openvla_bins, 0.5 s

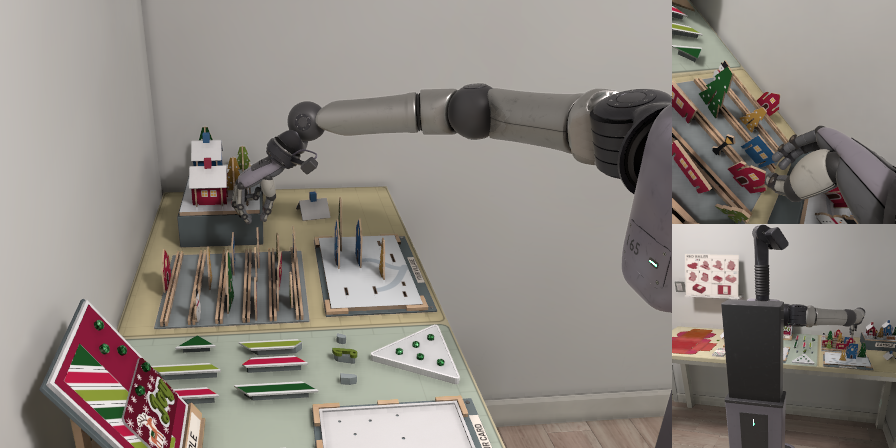R -148 -14 1222, -2 90 43, -99 4 -11, 14, tips 12 26 104, 20 53 105, 5 53 105, -8 34 55. Base. Camera 614, 1 -90 -43

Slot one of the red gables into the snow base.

128 147 137 128 128 128 44 128 128 128 128 128 128 128 128 128 128 128 128 128 128 128
